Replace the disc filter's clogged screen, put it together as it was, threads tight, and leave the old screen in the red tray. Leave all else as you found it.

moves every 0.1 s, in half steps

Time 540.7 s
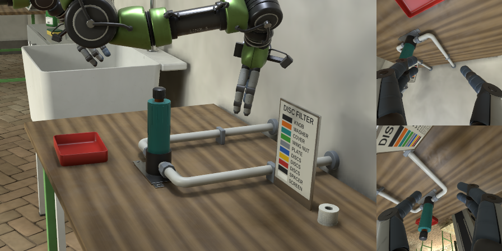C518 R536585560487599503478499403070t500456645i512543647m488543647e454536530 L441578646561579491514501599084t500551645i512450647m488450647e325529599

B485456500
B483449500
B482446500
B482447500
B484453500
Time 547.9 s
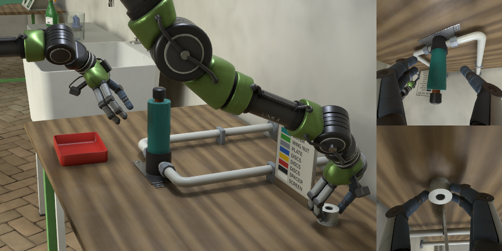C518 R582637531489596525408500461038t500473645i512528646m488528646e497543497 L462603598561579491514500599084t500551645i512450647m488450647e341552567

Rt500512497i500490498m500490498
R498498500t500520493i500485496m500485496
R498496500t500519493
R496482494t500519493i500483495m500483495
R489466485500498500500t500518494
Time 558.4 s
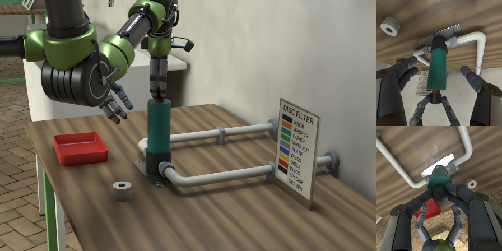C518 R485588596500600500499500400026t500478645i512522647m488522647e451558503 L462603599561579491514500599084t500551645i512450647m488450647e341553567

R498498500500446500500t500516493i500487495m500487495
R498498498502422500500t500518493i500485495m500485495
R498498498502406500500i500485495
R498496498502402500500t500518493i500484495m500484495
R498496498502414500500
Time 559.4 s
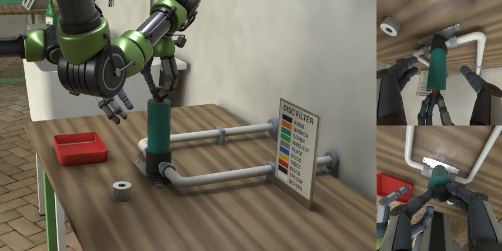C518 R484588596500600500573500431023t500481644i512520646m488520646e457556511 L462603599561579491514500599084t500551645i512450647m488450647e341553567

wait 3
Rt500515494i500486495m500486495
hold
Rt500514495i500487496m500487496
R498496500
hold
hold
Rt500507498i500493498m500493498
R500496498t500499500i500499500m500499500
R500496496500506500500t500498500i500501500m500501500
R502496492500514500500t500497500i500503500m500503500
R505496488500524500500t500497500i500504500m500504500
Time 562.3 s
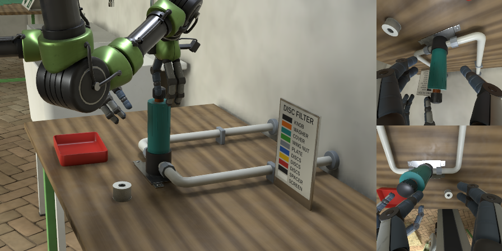C518 R491586580500600501546501411065t500461645i512543647m488543647e451559498 L461603598561579491514500599084t500551645i512450647m488450647e341553567

R542500548
R511500558t500498500
R477498551t500496500
R450498533t500494500
R438498503t500492501
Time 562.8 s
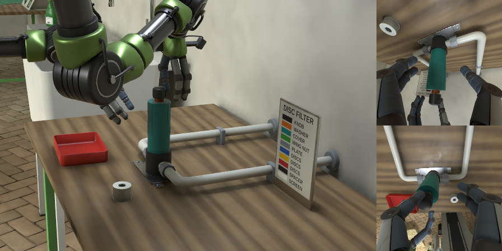C518 R492587591501600501544500410067t500459645i512543647m488543647e455558505 L462603599561579491514500599084t500551645i512450647m488450647e341552568

R437498475t500491500
R459498450
R489500438t500502500
R521500447t500504500
R546502464t500506501
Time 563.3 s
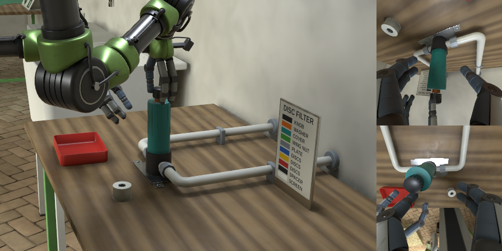C518 R486586581500600500546501411077t500449645i512543647m488543647e450559498 L461603598561579491514500599084t500551645i512450647m488450647e341552567

R560500493t500509501
R563500521t500508500
R550500550t500505500
R517502561t500498500
R481500555t500495500
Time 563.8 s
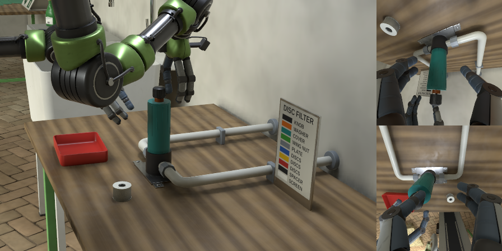C518 R495586587500600501545501411062t500464645i512543647m488543647e455558503 L462603599561579491514500599084t500551645i512450647m488450647e341553567

R452500536t500492500
R438498505t500491500
R437498475t500492500
R459498450t500497500
R489498440t500501500
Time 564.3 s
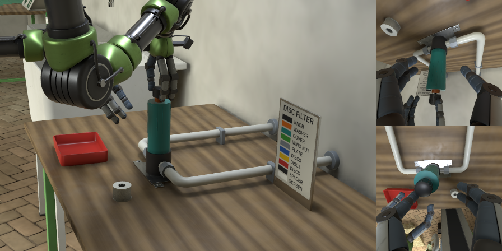C518 R485586586501600501545500411075t500450645i512543647m488543647e451559501 L461603599561579491514500599084t500551645i512450647m488450647e341552568

R521500447t500503501
R544500464t500506501
R558500491t500508501
R563500521t500509500
R552500549t500505500
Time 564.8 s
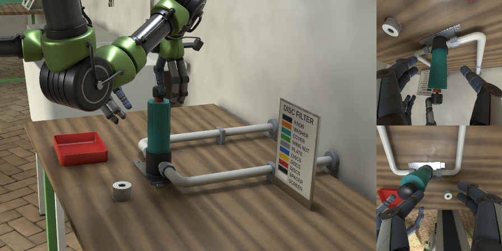C518 R492586581500600501547501412064t500462645i512543647m488543647e452559499 L461603598561579491514500599084t500551645i512450647m488450647e341553567

R519502563t500498500
R483502557t500495500
R454500538t500492500
R438498507t500491500
R437498477t500491500
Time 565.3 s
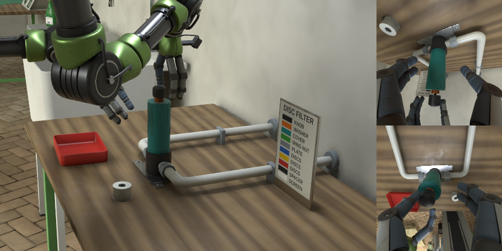C518 R489586590500600500544500410072t500453645i512543647m488543647e454558504 L462603599561579491514500599084t500551645i512450647m488450647e341552568

R458498452
R487498441t500501500
R519500447t500503500
R544500462t500505500
R558500491t500508501
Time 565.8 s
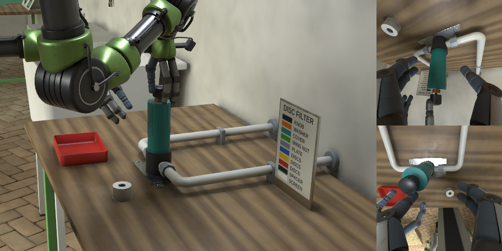C518 R487586580499600500547501412075t500451645i512543647m488543647e450559497 L461603598561579491514500599084t500551645i512450647m488450647e341553567

R563498521t500509501
R552500549 L504502502
R521502563t500498500
R483502557t500495500
R454498538t500492500
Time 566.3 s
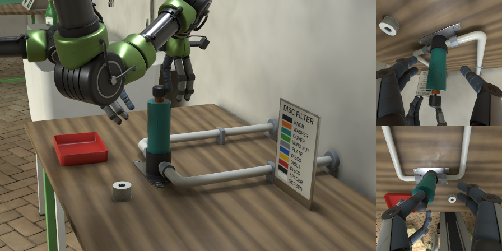C518 R494586589500600500545500411064t500462645i512543647m488543647e456558504 L463603599561579491514500599084t500551645i512450647m488450647e341553567

R438496507t500491500
R439498479t500493500
R462500454
R489500444
R522500451t500502500
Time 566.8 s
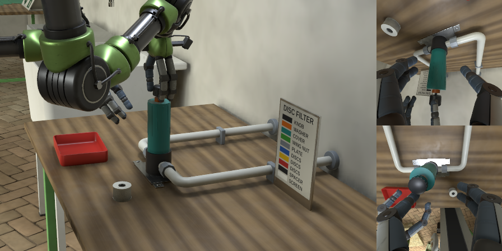C518 R485586583500600501545500411074t500451645i512543647m488543647e451559499 L461603599561579491514500599084t500551645i512450647m488450647e341553567

R544500466
R556498493t500504500
R559498521t500502500
R538500546
R513500557t500496500
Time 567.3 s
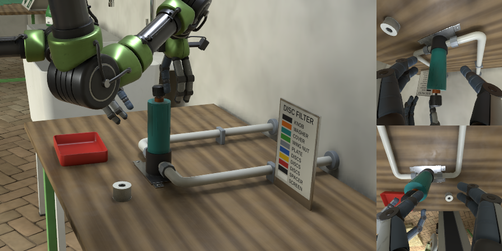C518 R495586584500600501545501411066t500460645i512543647m488543647e454558501 L462603598561579491514500599084t500551645i512450647m488450647e341553567

R487500551t500495500
R468498538t500504501i500496500m500496500
R463498528500502500500t500511500i500488500m500488500
R467498526500506500500
R473500521500516500500t500502499i500499499m500499499
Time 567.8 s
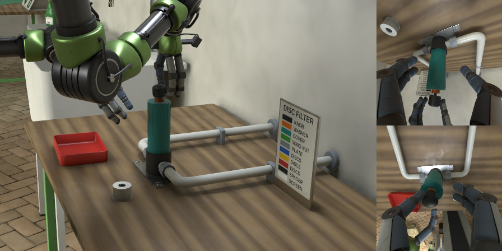C518 R489586592500600500543500410052t500464646i512533647m488533647e455557506 L461603599561579491514500599084t500551645i512450647m488450647e341552568

R477502517500524500500t500506498i500499499m500498499
R479502515500532500500t500519495i500487497m500487497
R479502513502532500500t500525494i500481496m500481496
R481502511502528500500t500499502i500499501m500499501
R484502505500522500500i500505502m500506502
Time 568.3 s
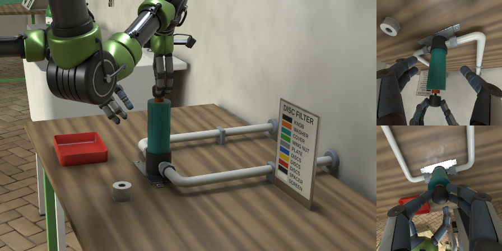C518 R485586596500600500523500403031t500476644i512524645m488525645e453558505 L462603599561579491514500599084t500551645i512450647m488450647e341553567

R490500500t500488504m500508503
Rt500495501m500503501
R498498500t500499500m500501500
Ri500501500
hold
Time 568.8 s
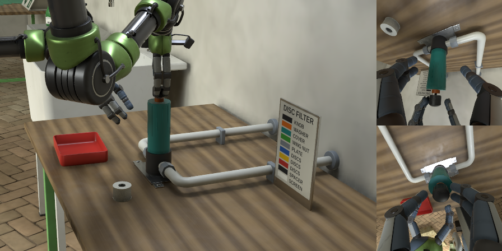C518 R485586596500600500519500402044t500468646i512530647m488530647e452558505 L462603599561579491514500599084t500551645i512450647m488450647e341553567

hold
hold
hold
R498500496
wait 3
Rt500509500i500492500m500492500
Rt500503499i500498500m500498500
Rt500510497i500493498m500493498
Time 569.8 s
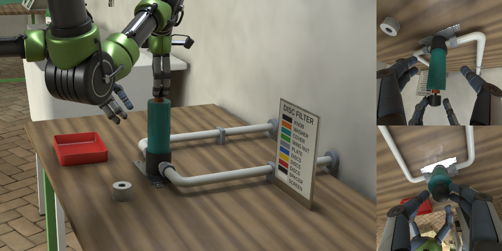C518 R484587596500600500519500402036t500473646i512526647m488526647e452558505 L462603599561579491514500599084t500551645i512450647m488450647e341553567

Rt500506500i500495500m500495500
Rt500504500
Rt500502501m500497501
R500498498500492500500i500499500m500499500
R500496498500482500500t500509497i500493498m500493498
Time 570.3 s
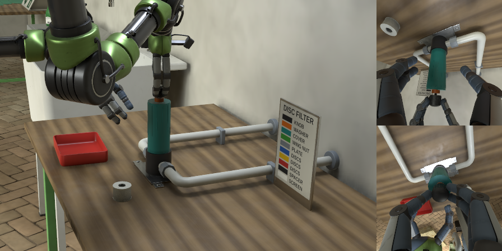C518 R484587596500600500520500402027t500478645i512522647m488522647e452558505 L462603599561579491514500599084t500551645i512450647m488450647e341553567

R498494498500468500500t500517493i500487495m500487495
R498490498500460500500t500520491i500485494m500485494
R498482498500454500500t500518493i500485495m500485495
R498472498500452500500t500518493i500484495m500484495
R498460496502452500500
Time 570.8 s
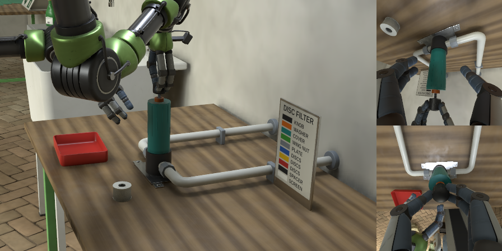C518 R484584596500600500547500412023t500481644i512521646m488521646e455557508 L462603599561579491514500599084t500551645i512450647m488450647e341553567

R500452490500454500500 L502500498t500496500i500504500m500504500
R506458462500462500500 L516506495t500494500
R513472429500474500500 L536514494t500496500i500503500m500503500
R521494397 L562524491t500493500i500505500m500505500
R524512377 L580528488t500501500i500501500m500501500
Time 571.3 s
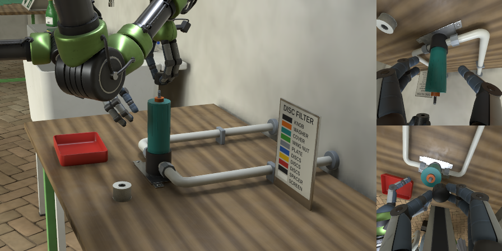C518 R486577586501600501567500426023t500481644i512521646m488521646e456557506 L467605598561579491514500599075t500546645i512454647m488454647e346555570

R526530371 L581526486t500501500
R524548375498506500500 L571522486
R520570387498512500500 L558516489
R515588399498518500500 L546510492
R514600409498522500500 L528504495
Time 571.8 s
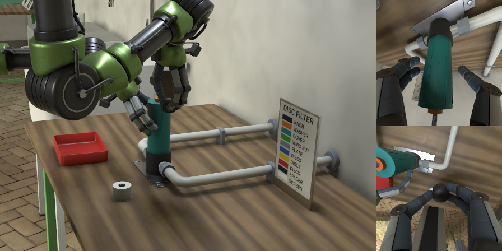C518 R492588561500600501563501423023t500481644i512521646m488521646e445560489 L482610596561579491514500599075t500547645i512455647m488455647e360558573

R512606417500524500500 L514500497t500495500i500504500m500504500
R512610421500524498500 Lt500488500i500512500m500512500
R512612423500522498500 Lt500488500
R511612431498520498500 Lt500497500i500502500m500502500
R509610441500518498500 Lt500494499i500504499m500504499
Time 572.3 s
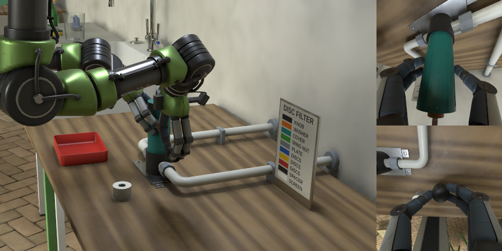C518 R495612544500600500549501413023t500481644i512521646m488521646e433559480 L484610596561579491514500599056t500537645i512464647m488464647e362559574

R506606456 Lt500486497i500510498m500510498
R504600466 Lt500477495i500518497m500518497
R503586478 Lt500479495i500518497m500517497
R501570486 Lt500479495i500519497m500518497
R500544492 Lt500479494
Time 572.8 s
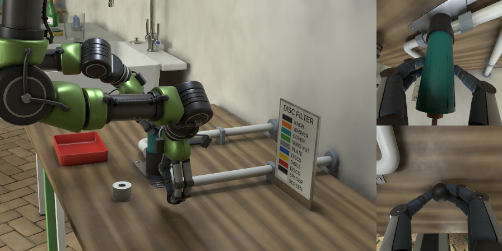C518 R496633537500600501545501411023t500481644i512521646m488521646e430559480 L484610596561579491514500599051t500534645i512465646m488465646e362559574

R498522496
hold
hold
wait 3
R500498500
R500498502
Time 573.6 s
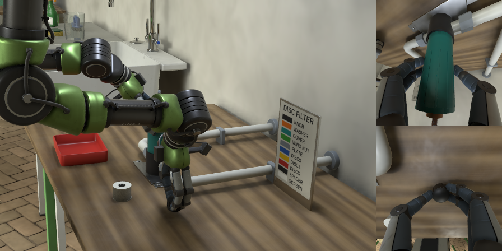C518 R496636537500600501545500411023t500481644i512521646m488521646e430559480 L484610596561579491514500599051t500533645i512465646m488465646e362559574

hold
Rt500517494i500484494m500484494
hold
hold
R496512498498500500500 L498480500
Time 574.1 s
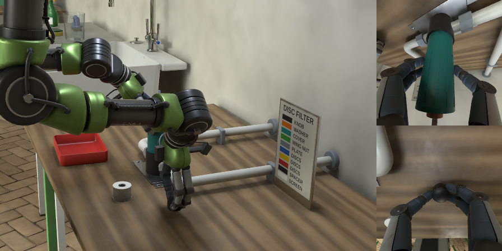C518 R496636537500600501545500411023t500481644i512520646m488521646e431559480 L484610596561579491514500599051t500533645i512465646m488465646e362559574

R496524498496500500500 L498460500
R496528498 L498440500
R498520500 L498428498
L498408498
Rt500513495i500488496m500488496 L498390498
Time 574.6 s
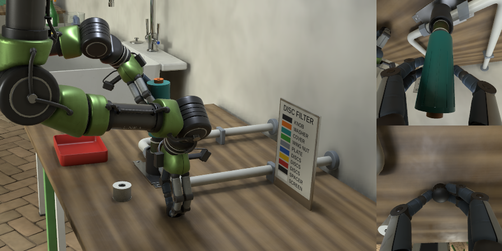C518 R496640537500600499545499411023t500481644i512520646m488520646e432559480 L484596596561579491514500599051t500533645i512465647m488465646e361559574

Rt500505499i500496499m500496499 L500374498
Rt500499500i500501500m500501500 L500368500
Rt500498500i500502500m500502500 L500368504
Rt500499500i500501500m500501500 L499374516
Rt500499500i500501500m500501500 L500400548
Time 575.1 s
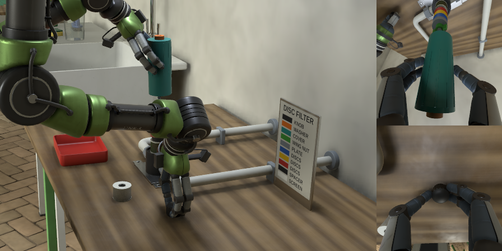C518 R496640537500600499545499411027t500478644i512523646m488523646e432559480 L484569597561579491514500599051t500533645i512465647m488465646e368560574

R500496498t500496500i500504500m500504500 L502432584
R498476498t500484500i500515500m500515500 L504476612500498500500
R498450500t500476501i500522501m500522501 L506510622502496498500
R496418502t500472501i500527501m500527501 L504544616502488498500
R494394508t500476500i500524500m500524500 L503568606502480500500
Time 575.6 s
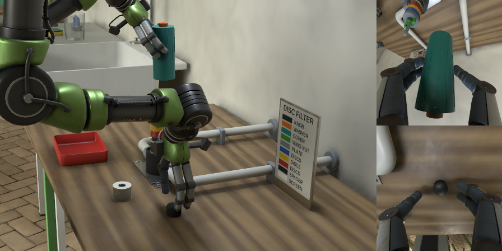C518 R496631537500600499545499411077t500452646i512546647m488546647e430559480 L485568621561579493511500599051t500533645i512465647m488465647e377560575

R489384525 L501584596500474500500
R484384543 L502594588500470500500
R479390559t500497500 L502600586502470500500
R477392567502500502500 L504602584502470500500
R475394571 L504602582502470500500
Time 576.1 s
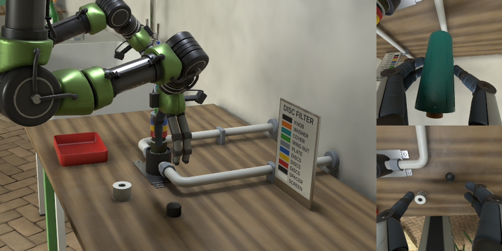C518 R492607548500600499545499411099t500441645i512558646m488558646e432559478 L487588641561579506490500599051t500533645i512465647m488465647e380560577

R474398573 L502604578502472500500
R470412584 L501604568500474500500
R465428596 L501602558500480500500
R461450608 L500600542502486500500
R464468616 L500596532
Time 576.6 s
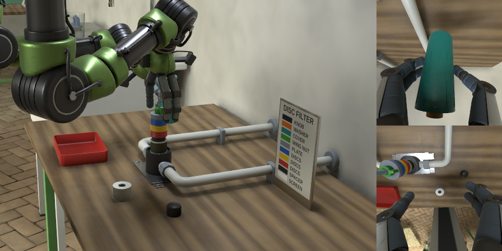C518 R486591568500600499545499411100t500441645i512558646m488558646e442560486 L487610654560579516475500597051t500533644i512465647m488465647e386559581

R476486617 L499584520
R494496614 L499568512500500500500
R513502595 L498542504
R521504569 L498520500
R518502537
